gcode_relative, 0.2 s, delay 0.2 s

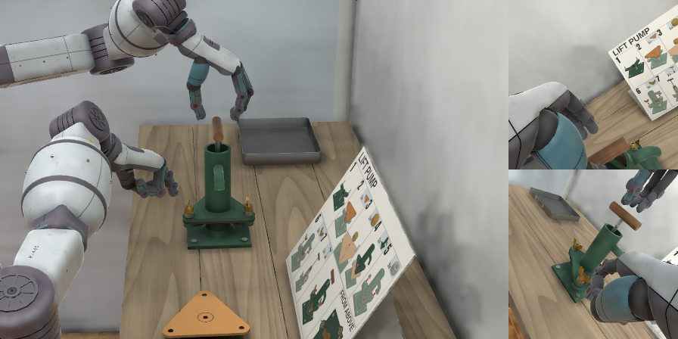R 591 -31 139, 8 5 -100, 86 50 9, 0, tips 44 96 117, 40 136 149, 7 50 81. L 748 97 294, 0 1 -100, -100 1 0, 51, tips 21 -22 153, 30 -92 155, 6 -93 154. Base. Camera 671 -1567 944, 8 90 -43, 100 -9 1

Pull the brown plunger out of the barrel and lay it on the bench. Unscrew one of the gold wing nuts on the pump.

T1 G91 G1 X1.3 Y4.9 Z-3.2
T2 G91 G1 X-0.8 Y-0.5 Z-2.1 A0.0 B0.0 C0.0 S44.0
T2 M100 (thumb) -0.2 -3.5 0.0
T2 M100 (index) 0.0 5.0 0.0
T2 M100 (middle) 0.0 3.9 -0.1
